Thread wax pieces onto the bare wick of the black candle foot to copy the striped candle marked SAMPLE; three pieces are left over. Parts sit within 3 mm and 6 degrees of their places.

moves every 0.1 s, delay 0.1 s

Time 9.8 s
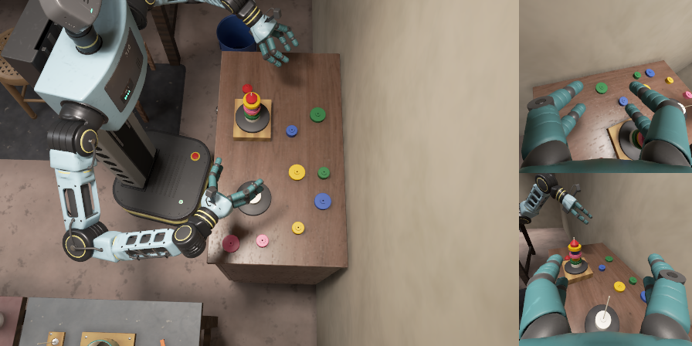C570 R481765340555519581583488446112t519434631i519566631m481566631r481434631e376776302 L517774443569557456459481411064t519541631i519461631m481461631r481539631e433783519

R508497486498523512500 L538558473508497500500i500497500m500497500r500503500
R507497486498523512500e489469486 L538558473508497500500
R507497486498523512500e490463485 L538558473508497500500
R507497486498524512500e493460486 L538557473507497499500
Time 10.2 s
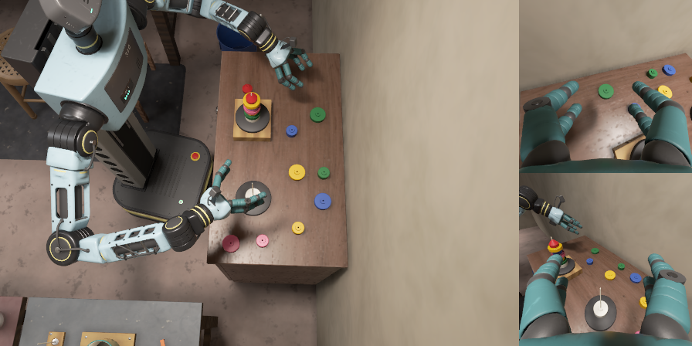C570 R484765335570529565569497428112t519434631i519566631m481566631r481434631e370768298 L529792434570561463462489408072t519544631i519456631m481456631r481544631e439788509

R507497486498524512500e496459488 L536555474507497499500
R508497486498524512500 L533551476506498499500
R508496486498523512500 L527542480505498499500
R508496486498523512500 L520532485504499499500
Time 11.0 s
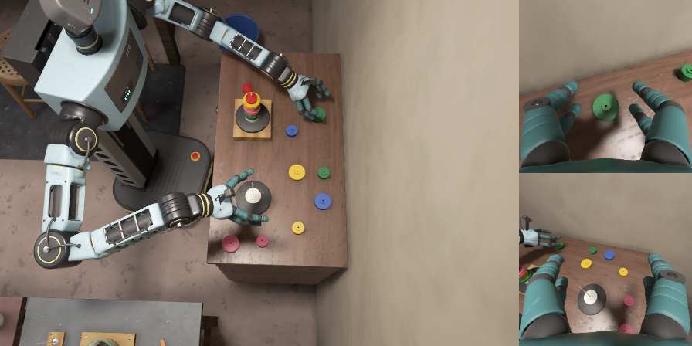C570 R490764325581552525526506404112t519434631i519566631m481566631r481434631e371752293 L545815422572564473465499406072t519544631i519456631m481456631r481544631e446791489

R511496486497525512500 L500502501
R511497487497524512500
R511497487498524512500
R511497488498524512500
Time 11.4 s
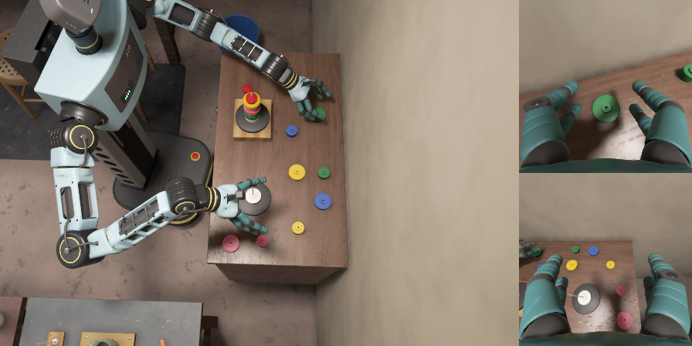C570 R494763319578563503499506400112t519434631i519566631m481566631r481434631e382757294 L545816422572564473465500406072t519544631i519456631m481456631r481544631e446791489

R510498488498523512500
R509498489498521512500
R508499491498518510500
R506499494498514508500
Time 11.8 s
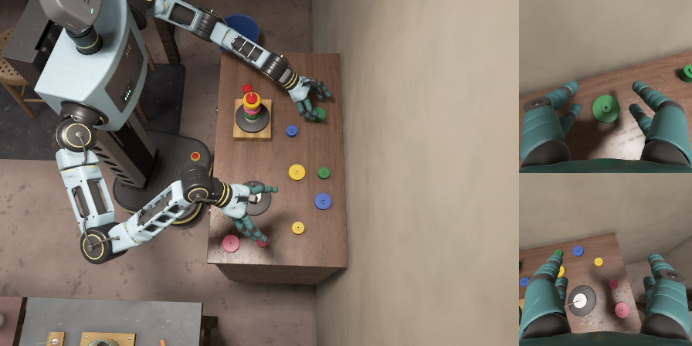C570 R497762314568572485475503403112t519434631i519566631m481566631r481434631e395759298 L546816422572564473465500406072t519544631i519456631m481456631r481544631e446791489

R504499497499510506500
R502499499499507504500
hold
hold
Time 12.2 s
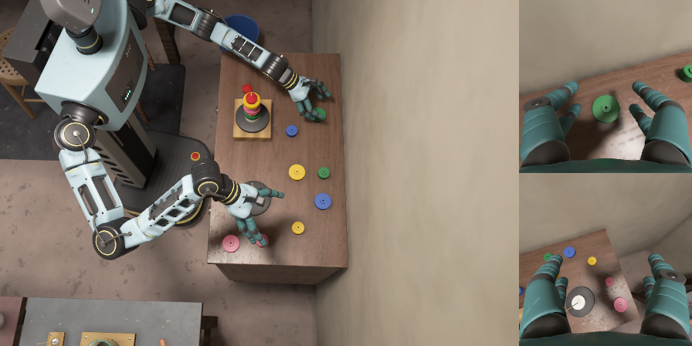C570 R499762312561576477464500407112t519434631i519566631m481566631r481434631e403758301 L546816422572564473465499406072t519544631i519456631m481456631r481544631e446791489

hold
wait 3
R498500502 L498500503
R497500503
L497501504
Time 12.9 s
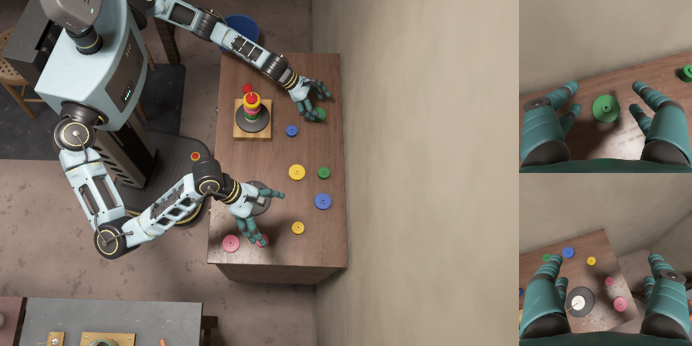C570 R499762312560576476463500407112t519434631i519566631m481566631r481434631e404758301 L545816422572564473465499406072t519544631i519456631m481456631r481544631e446791489

R498500503 L498501503
hold
hold
L501506500
L503512499
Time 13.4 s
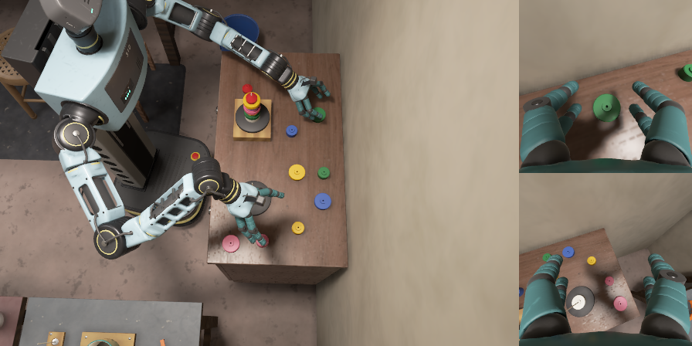C570 R499762312560576476463500407112t519434631i519566631m481566631r481434631e403758301 L545816423572564473465499406072t519544631i519456631m481456631r481544631e446791489

L505520498
L505524498e507498482
L503525498e506498483
L501522499e505498485
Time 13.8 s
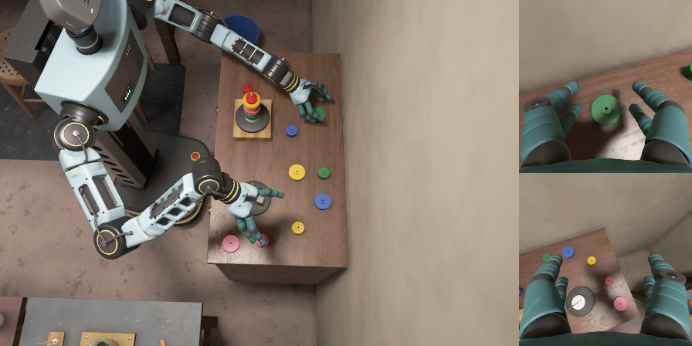C570 R499762312560576476463500407112t519434631i519566631m481566631r481434631e403758301 L547821422572564473465499406072t519544631i519456631m481456631r481544631e446792487

L499516501
hold
hold
hold
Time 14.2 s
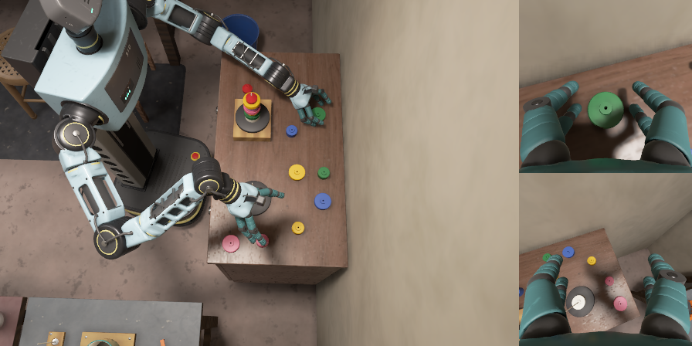C570 R499762312560576476463500407112t519434631i519566631m481566631r481434631e403758301 L547826421572564473465499406072t519544631i519456631m481456631r481544631e446792486

hold
hold
Lm500513500r500487500
hold
Lm500513500r500487500
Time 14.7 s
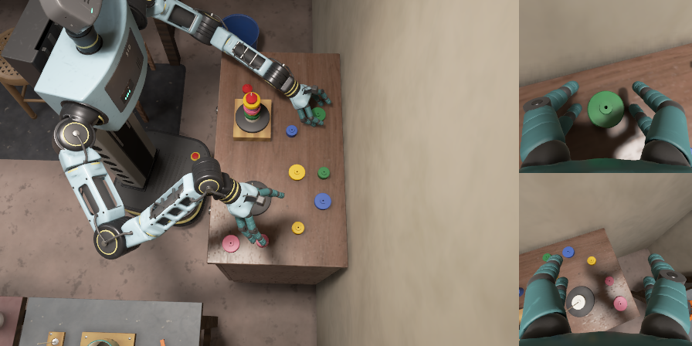C570 R499762312560576476463500407112t519434631i519566631m481566631r481434631e403758301 L547827421572564473465499406072t519544631i519456631m481461631r481539631e446792486

hold
Lm500510500r500491500
Lm500512499r500489499
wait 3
L499493501
L499484501
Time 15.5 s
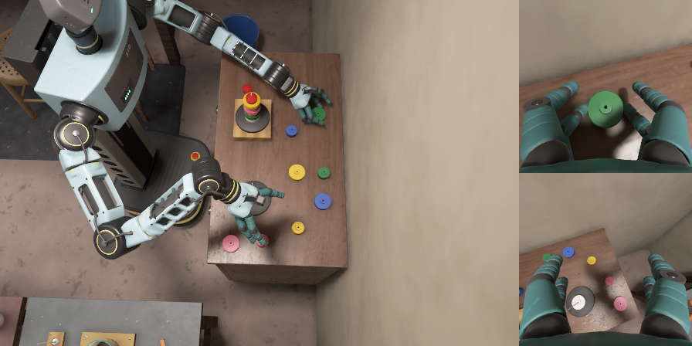C570 R499762312560576476463500407112t519434631i519566631m481566631r481434631e403758301 L547826421572564473465499406072t519544631i519456631m481467632r481533632e446792486

L498469501
L497456500
L495442497
L492433493e520483492
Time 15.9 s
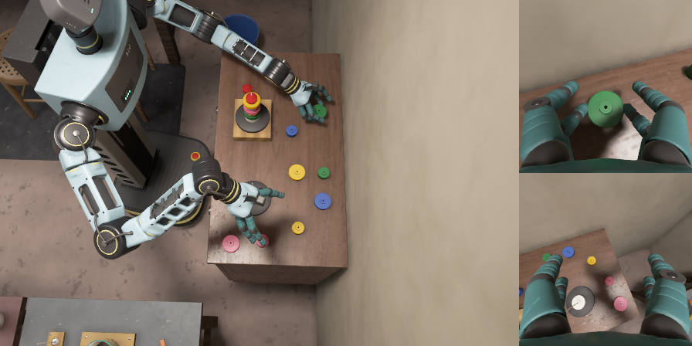C570 R499762312560576476463500407112t519434631i519566631m481566631r481434631e403758301 L547819421572564473465499406072t519544631i519456631m481467632r481533632e447791487

L486429487500502500500
L480430480500505500500
L472439470500509500500
L466448461500512500500
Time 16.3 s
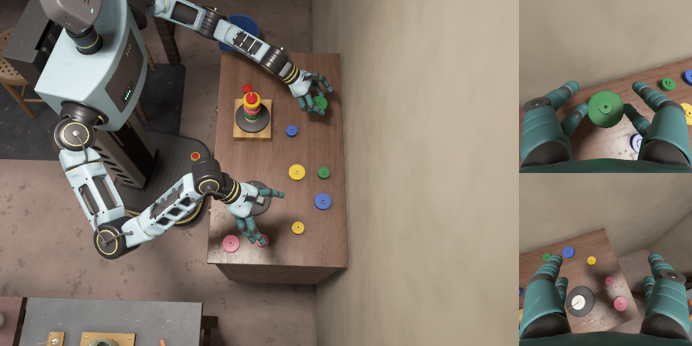C570 R499762312560576476463500407112t519434631i519566631m481566631r481434631e403758301 L544798417572564472464500407072t519544631i519456631m481467632r481533632e451787487

L460460452500513500500
L455470446500514500500e511491469
L452480443500514500500e509493467
L451486442500515500500
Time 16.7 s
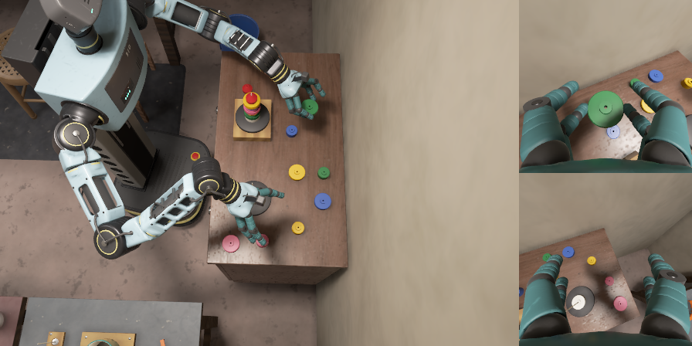C570 R499762312560576476463500407112t519434631i519566631m481566631r481434631e403758301 L533784403568564463452500412072t519544631i519456631m481467632r481533632e454785481

L451491441500516500500
L451495441500516501500
L451497441500516500500
L451499442500515500500e499495460
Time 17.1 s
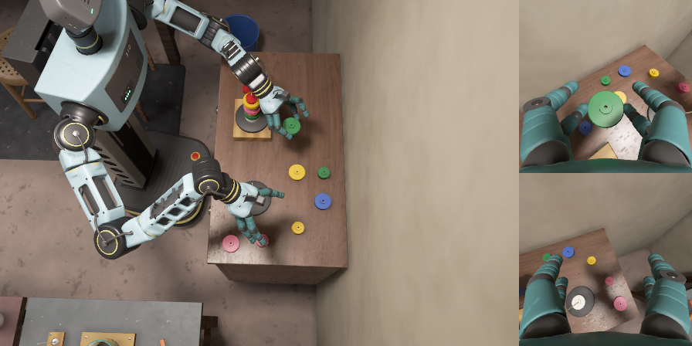C570 R499762312560576476463500407112t519434631i519566631m481566631r481434631e403758301 L518781385561564453439500421072t519544631i519456631m481467632r481533632e455784473

L452500444499514500500e498494461
L455501447499513500500e498493462
L462501456499511500500
L470501466500509500500
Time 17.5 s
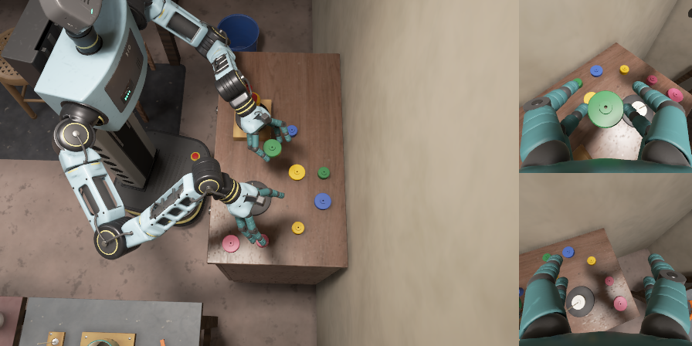C570 R499762312560576476463500407112t519434631i519566631m481566631r481434631e404758301 L503781367553564445428500431072t519544631i519456631m481467632r481533632e454784463

L479500478500507500500
L486501487
L492501494
L496500498
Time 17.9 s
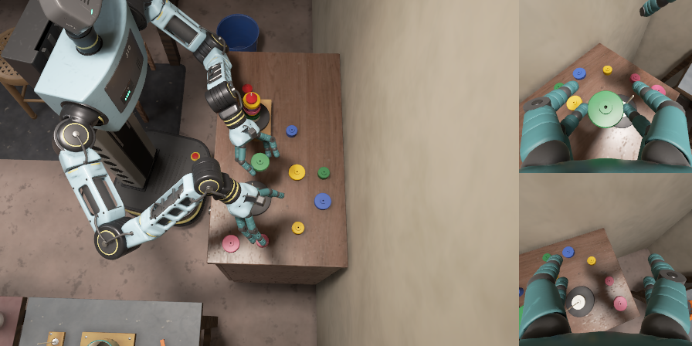C570 R499762312560576476463500407112t519434631i519566631m481566631r481434631e404758301 L495781357549564441422501437072t519544631i519456631m481467632r481533632e453783457

hold
hold
hold
L497500496
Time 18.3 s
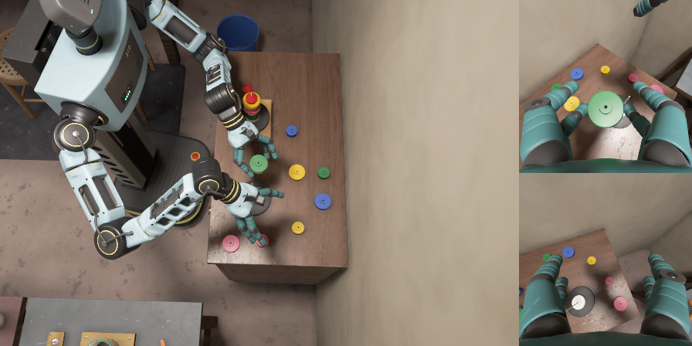C570 R499762312560576476463500407112t519434631i519566631m481566631r481434631e404758301 L495781356548564440422501437072t519544631i519456631m481467632r481533632e452783457

L494500489
L491500479
L488501472
L487502471
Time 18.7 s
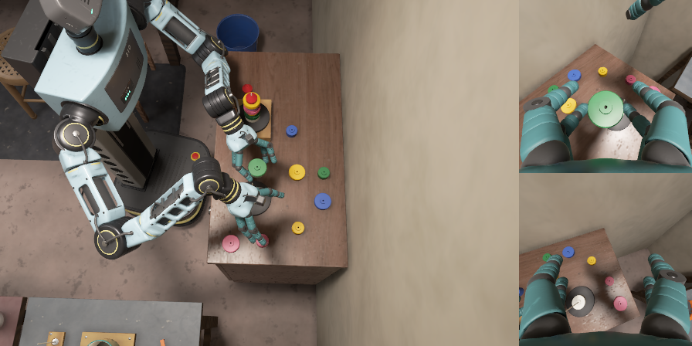C570 R499762312560576476463500407112t519434631i519566631m481566631r481434631e404758301 L493781352548564440422500437072t519544631i519456631m481467632r481533632e452783454

L488505475
L491509483
L494513491
L497517497499500500500e497498494
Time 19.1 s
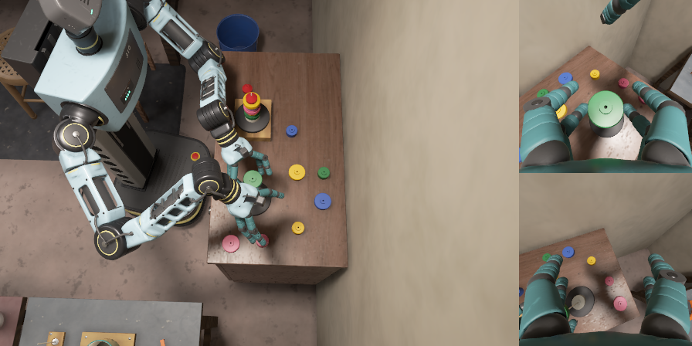C570 R498762312560576476463500407112t519434631i519566631m481566631r481434631e404758301 L490783344548564440422501437072t519544631i519456631m481467632r481533632e450781447

L498520500
L499527501
L499534502
L499544502
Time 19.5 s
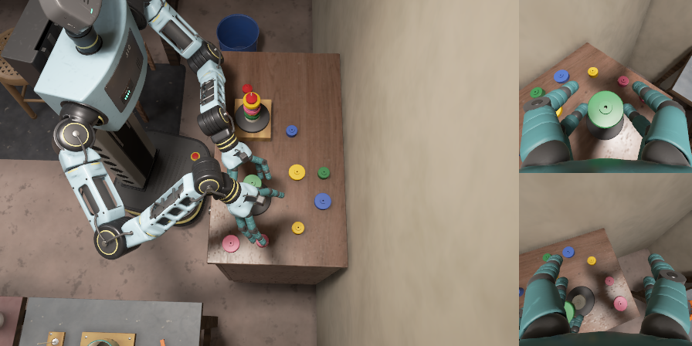C570 R499762312560576476463500407112t519434631i519566631m481566631r481434631e404758301 L490789343548564440422500437072t519544631i519456631m481467632r481533632e449782448

L499550501
L499554501
L499552501e491508498
L499545502
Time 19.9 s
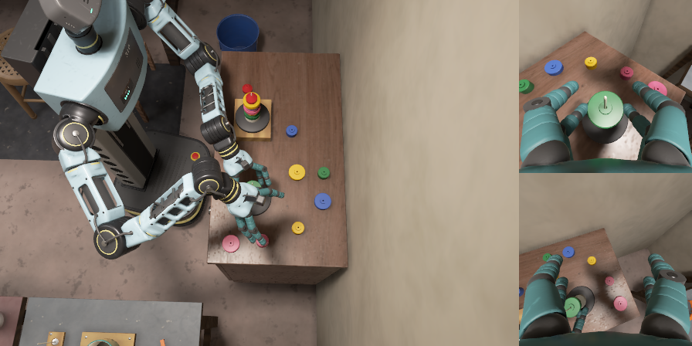C570 R498762312560576476463500407112t519434631i519566631m481566631r481434631e404758301 L490804343548564440422500437072t519544631i519456631m481467632r481533632e445787450

L499536502
L499527502
L498520501
hold
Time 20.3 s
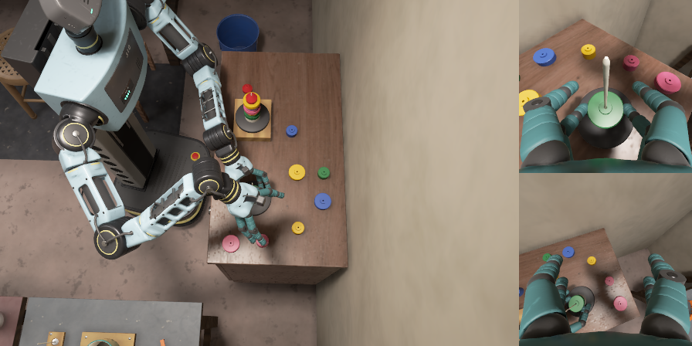C570 R499762312560576476463500407112t519434631i519566631m481566631r481434631e404758301 L490815343548564440422500437072t519544631i519456631m481467632r481533632e443790452

L499506501
hold
hold
hold
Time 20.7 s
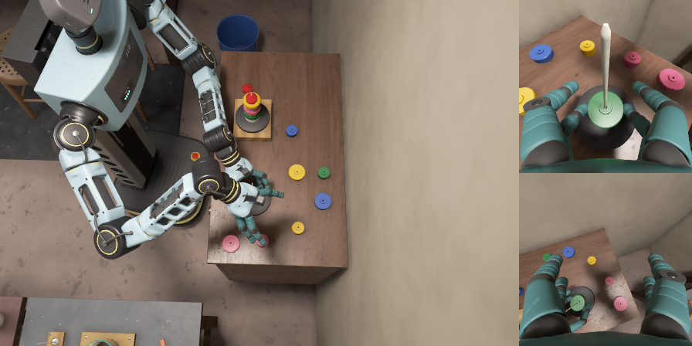C570 R498762312560576476463500407112t519434631i519566631m481566631r481434631e404758301 L490817343548564440422500437072t519544631i519456631m481467632r481533632e442791452

R502506503t500506500i500494500m500494500r500506500 L498493503m500508499r500492499
R505513503500499500500t500512500i500488500m500488500r500512500 L496485505m500503500r500497500
R511525505500497500500t500512500i500488500m500488500r500512500 L494473508t500501500i500499500m500499500r500501500
R515535507500496499500t500511500i500489500m500489500r500511500 L492464511t500504500i500496500m500497500r500503500e509491497
R521547509499495499500t500511500i500489500m500489500r500511500 L491457515t500501500i500499500m500497500r500503500
